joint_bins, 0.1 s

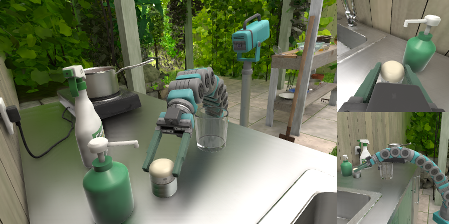R joints 35 10 -7 8 21 17 -7, 796 -256 969, 87 -25 -43, -27 -96 0, 54. Torso joints 197. Camera 1133 -195 1222, -93 -10 -36, -8 99 -8

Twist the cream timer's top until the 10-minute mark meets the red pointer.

128 128 128 128 128 128 128 227 128
